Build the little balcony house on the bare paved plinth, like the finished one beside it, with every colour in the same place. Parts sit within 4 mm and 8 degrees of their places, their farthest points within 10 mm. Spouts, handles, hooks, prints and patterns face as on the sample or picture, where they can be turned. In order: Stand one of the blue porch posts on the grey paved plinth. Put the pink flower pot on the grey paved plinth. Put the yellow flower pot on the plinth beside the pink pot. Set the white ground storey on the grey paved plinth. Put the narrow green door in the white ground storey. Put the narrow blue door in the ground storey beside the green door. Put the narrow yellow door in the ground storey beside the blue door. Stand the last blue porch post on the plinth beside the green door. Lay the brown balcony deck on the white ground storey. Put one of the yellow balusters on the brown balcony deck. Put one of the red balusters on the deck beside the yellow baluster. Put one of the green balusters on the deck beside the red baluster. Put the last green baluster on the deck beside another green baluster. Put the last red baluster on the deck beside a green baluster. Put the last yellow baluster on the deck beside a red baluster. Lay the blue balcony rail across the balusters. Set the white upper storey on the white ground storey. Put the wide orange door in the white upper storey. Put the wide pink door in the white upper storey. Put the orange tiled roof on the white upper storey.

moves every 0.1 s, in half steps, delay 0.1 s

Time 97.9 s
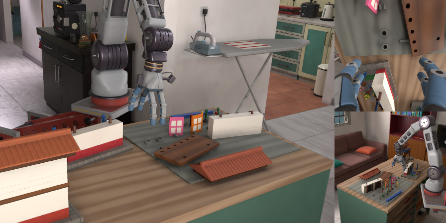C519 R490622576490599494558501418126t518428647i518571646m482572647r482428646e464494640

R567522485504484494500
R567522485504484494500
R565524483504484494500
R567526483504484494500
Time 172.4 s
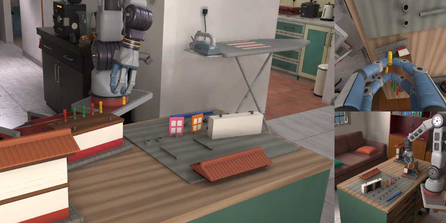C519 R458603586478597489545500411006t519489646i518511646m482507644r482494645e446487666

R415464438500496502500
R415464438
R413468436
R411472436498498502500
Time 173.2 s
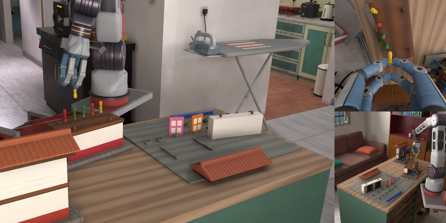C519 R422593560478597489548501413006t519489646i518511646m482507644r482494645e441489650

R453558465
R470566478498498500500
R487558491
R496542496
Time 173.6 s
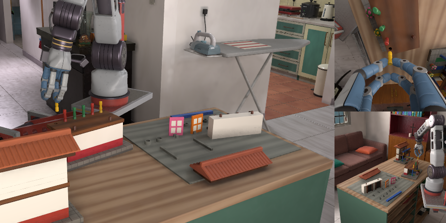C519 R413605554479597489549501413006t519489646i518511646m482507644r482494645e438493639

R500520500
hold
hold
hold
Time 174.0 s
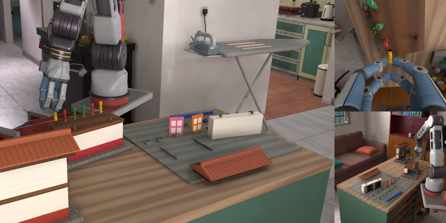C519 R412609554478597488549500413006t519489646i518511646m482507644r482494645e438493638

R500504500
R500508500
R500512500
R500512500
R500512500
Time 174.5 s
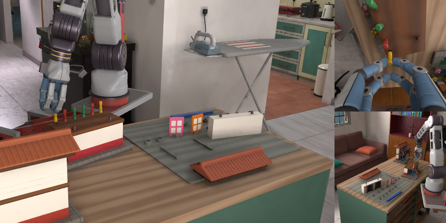C519 R412611554478597488549500413006t519489646i518511646m482507644r482494645e438493637

R500510500
R500510500
R500512500
hold
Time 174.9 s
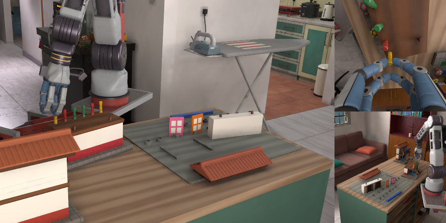C519 R412613554478597488549500413006t519489646i518511646m482507644r482494645e437494636

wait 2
R500500500t500506498i500493498m500496499r500503499
R500498500t500502499i500498499m500499499r500501499
Rt500499500i500500499m500501500r500499500
Ri500500499
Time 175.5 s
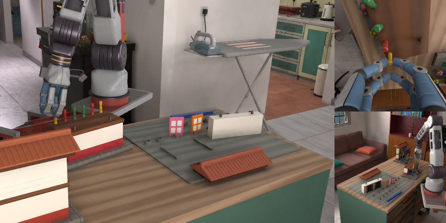C519 R412614554478597488549500413007t519489647i518512647m482507645r482494645e437494635

Rt500499500i500501500m500501500r500499500
R500498500t500499500m500501500r500499500
R500488500t500497500i500503500m500503500r500497500
R500478500t500494500i500506500m500508501r500491501
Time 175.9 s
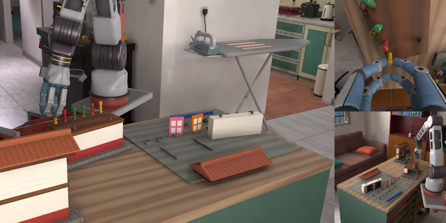C519 R412613554478597488549500413011t519486647i518513647m482509645r482492645e437494636

R502468502t500491500i500509500m500512501r500487501
R509462507t500492499i500509500m500512501r500487501
R521456519t500495500m500509501r500491501
R536456533502500498500
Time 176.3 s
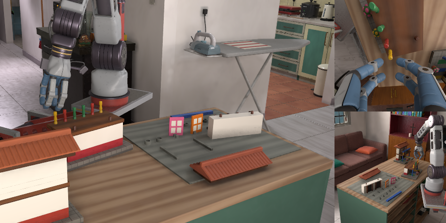C519 R414605555478597488549500413030t519477646i518523647m482522646r482478646e439492642

R558466552504500496500
R573480565
R583496570502500496500r500499500
R583506572504502494500
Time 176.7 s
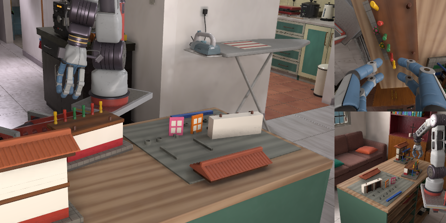C519 R429600568480597489549500413032t519476647i518524647m482524646r482477646e443488655

R581514572504502494500
R583518570504500496500
R590522554504500494500
R597524533504500494500
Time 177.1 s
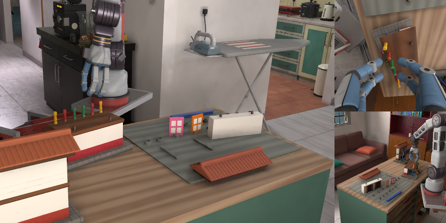C519 R446604582483598491549500413032t519476647i518524647m482524646r482476646e445487664

R604524523504500494500
R608522520504500494500
R606518524504500494500
R604518529
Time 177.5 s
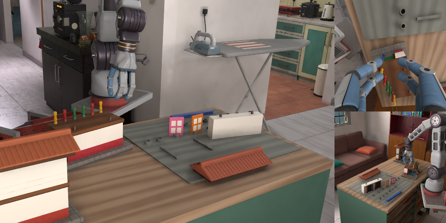C519 R468608587487599493549501413032t519476647i518524647m482524646r482476646e449487661

R603518535502500494500
R601518541502500494500
R598516549504502494500
R596516555
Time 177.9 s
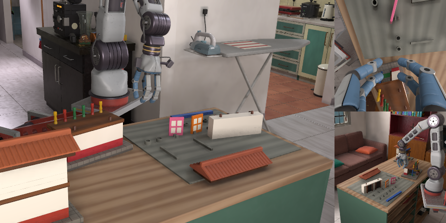C519 R486611594489599494549500413032t519476647i518524647m482524646r482476646e453488659

R591516562502500494500
R589516566502500494500
R581516572504500494500
R580516576
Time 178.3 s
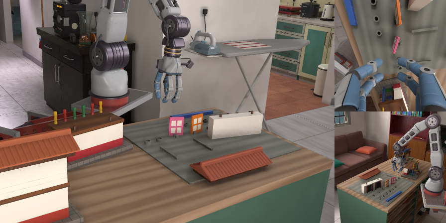C519 R505615607491600495548500412032t519476647i518524647m482524646r482476646e459488659

R572514581504500496500
R568516585504500496500
R561516590504500494500
R557518592
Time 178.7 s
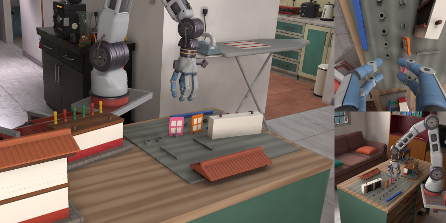C519 R520618625494600497548500412032t519476647i518524647m482524646r482476646e465489662

R549522595504500494500
R543528597
R535538596504502494500
R531548590
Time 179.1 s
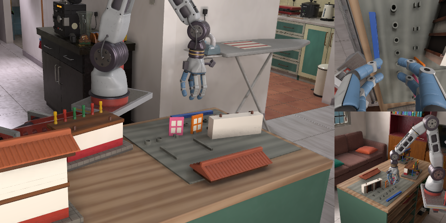C519 R531624647497600498548500412032t519476647i518524647m482524646r482476646e472490667

R521558575504500496500
R514566557
R506560532
R503546514502500498500
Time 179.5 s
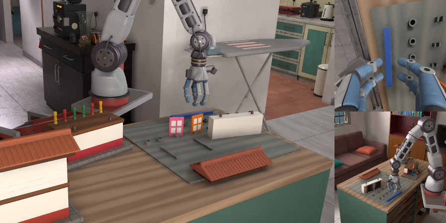C519 R534635659499600499548500412032t519476647i518524647m482524646r482476646e481493669

R500526502
hold
hold
hold
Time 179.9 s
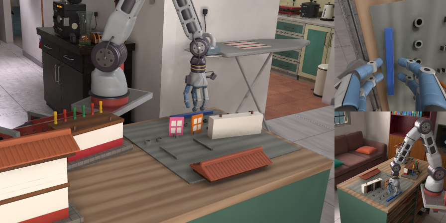C519 R534640660500600500548500412032t519476647i518524647m482524646r482476646e486495668

R498506500
R498512500
R498520500
R500524500
R500526500
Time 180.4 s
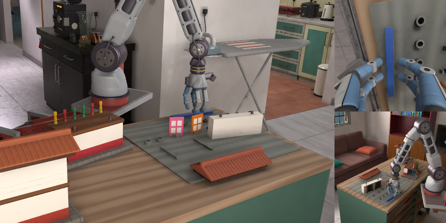C519 R534643660500600500548500412032t519476647i518524647m482524646r482476646e490497668

R500524500
R500516500
hold
hold
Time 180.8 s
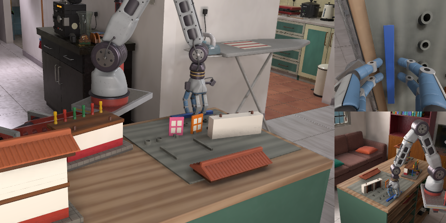C519 R534647660500600500548500412032t519476647i518524647m482524646r482476646e493499667

hold
Rt500504500i500497500m500497500r500503500
Rt500506500i500495500m500496500r500505500
Rt500506500m500496500
Rt500506500i500495500m500496500r500505500
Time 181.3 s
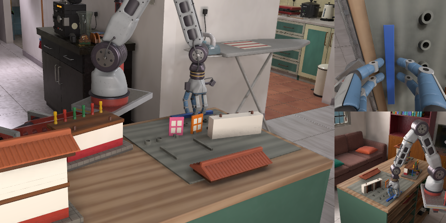C519 R534647660500600500548500412024t519481647i518521647m482521646r482479646e493499667

Rt500506500i500495500m500496500r500505500
Rt500506500i500495500m500496500r500505500
Rt500501499i500499500m500496500r500505500
Ri500500499m500501500r500505500
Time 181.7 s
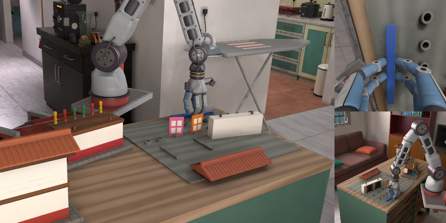C519 R534647660500600500548500412016t519486647i518518647m482517647r482484647e493499667

Rt500511495i500485494m500487495r500512495
Rt500521491i500472487m500474488r500525487
Rt500527486i500462479m500463479r500534479
Rr500533480
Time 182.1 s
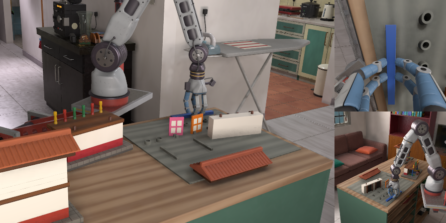C519 R534647660500600500548500412013t519488646i518517646m482516646r482487646e493499667

Rm500465480r500532481
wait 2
R500486498
R498470494
R497452484500498500500
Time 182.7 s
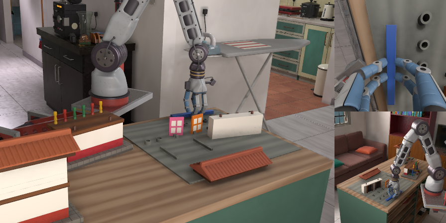C519 R534644659500600500548500412012t519488646i518517646m482516646r482487646e490497667

R494440470
R488434449500496500500
R481438429500494500500
R474448414500494500500
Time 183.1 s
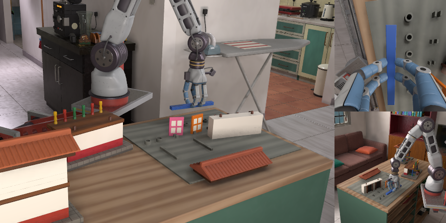C519 R531631650500600500550500414012t519488646i518517646m482516646r482487646e477492666

R465456406500494500500
R457464403500494500500
R451470403498494500500
R447476406498494500500
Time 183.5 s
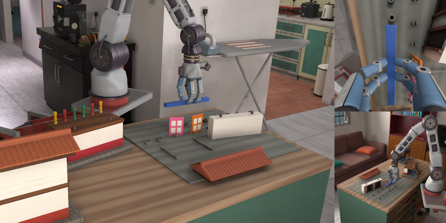C519 R523623630501600501554500416012t519488646i518517646m482516646r482487646e468490661

R441478408498494502500
R434478413498494502500
R428478417498494500500
R422478421498494500500
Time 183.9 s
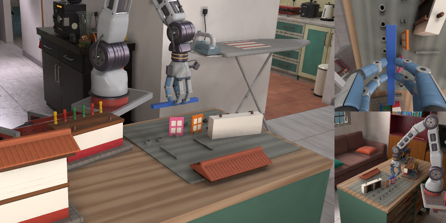C519 R510619612501600501558500418012t519488646i518517646m482516646r482487646e461489658

R418480426500494502500
R415480432500494502500
R411480438498494500500
R406478445498494500500
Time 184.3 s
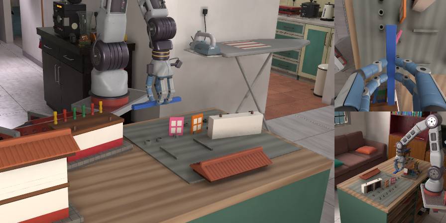C519 R492614597501600501561500421012t519488646i518517646m482516646r482487646e454488657

R404478449498494502500
R401478455500494502500t499525488
R399476461500494502500
R395474467500494502500
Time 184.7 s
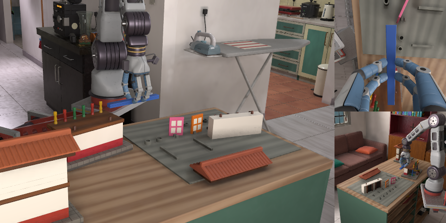C519 R471609588501600501564500423012t518488646i518516646m482516646r482487646e449488658

R394474474498494502500
R392474480498494502500
R395476484500492502500
R404484471500492502500
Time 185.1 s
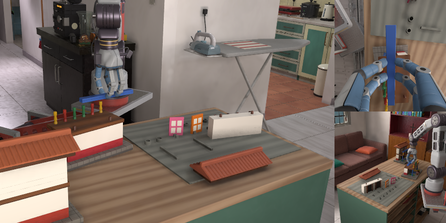C519 R449604583501600501568500427012t518488647i518516646m482516646r482487646e444487661

R415494458500494502500
R435508455500494502500
R453516463
R472524476
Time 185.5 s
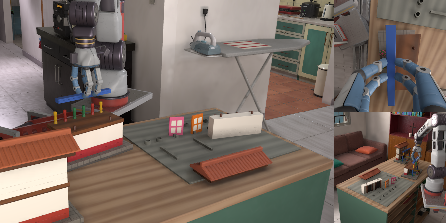C519 R435605575501600501571500430012t518488647i518516646m482516646r482487646e441489653

R485526487
R496518494
hold
hold
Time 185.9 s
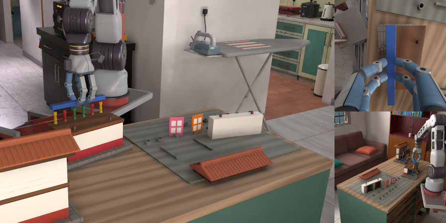C519 R433608573501600501571500430012t518488647i518516646m482516646r482487646e441489649

hold
R500504502
R500508502500498498500
R500512500
R500512500
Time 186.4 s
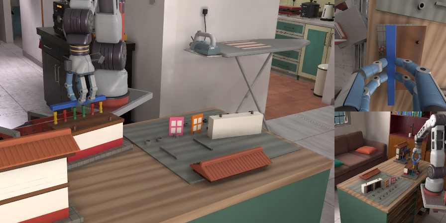C519 R433609573501600501572500430012t518488647i518516646m482516646r482487646e440490648

R500512500
R500512500
R500512500
R500512500
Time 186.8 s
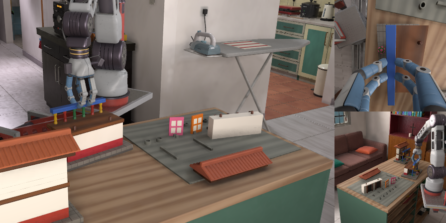C519 R433612573501600501572500430012t518488647i518516646m482516646r482487646e440490647

R500508500
Rt500525486i500464480m500465480
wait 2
R500504500t500513494i500480492m500481492r500518492
R500502500t500500501i500499500m500499500r500501500
R500502500t500499500i500501500m500501500r500499500
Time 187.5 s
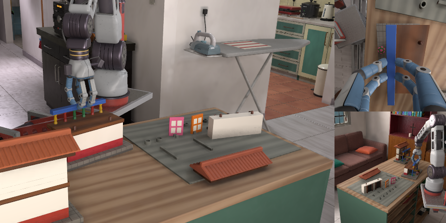C519 R433612573501600501572500430014t519487647i518517646m482516646r482486646e440490647

hold
R500502500t500500499
Rt500499500i500500499m500500499r500499500
Rt500495500i500504500m500504500r500496500
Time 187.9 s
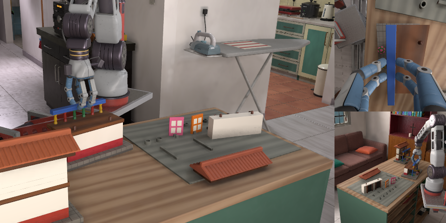C519 R433612573501600501572500430018t519485647i518519646m482518646r482484646e440490647

R500498500t500489499i500509500m500510500r500490500
R500488500t500487499i500512500m500513500r500488500
R500478500t500488500i500512500m500513500r500488500
R504476502t500490500i500511500m500512500r500488500
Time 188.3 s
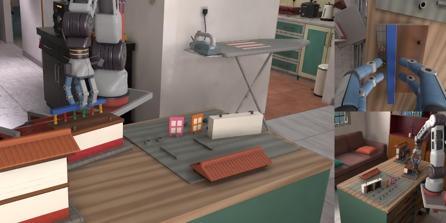C519 R433610573501600501572500430042t519472646i518530646m482530646r482473646e440490648

R512476503500502500500t500490500i500511500m500511500r500489500
R531476510502504500500t500491500i500510500m500510500r500490500
R551478516500504500500i500506500m500506500
R576486525500506500500i500502500m500502500
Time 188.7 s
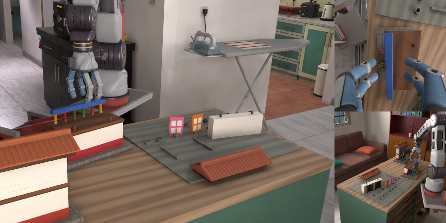C519 R439605575501600501570500429064t519461646i518541646m482542646r482461646e442489653

R592492531500508500500i500499500m500499500
R603500533500510500500
R607504532500510500500
R606508530500510498500
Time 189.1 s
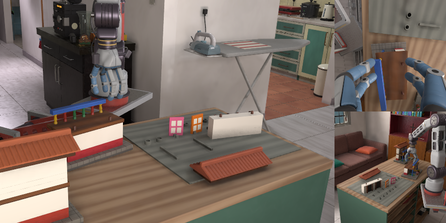C519 R459605581500600501565500424065t519460646i518541646m482541646r482460646e446487658

R606510530500510498500
R605508533500510498500
R607510534502508498500
R605510535502508498500
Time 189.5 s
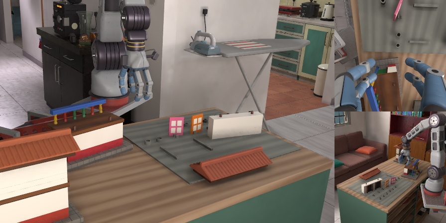C519 R481606588500600500560500420064t519460646i518541646m482541646r482460646e451488659

R607512532500510498500
R605510533500510498500
R606510530500510500500
R606510530500508500500
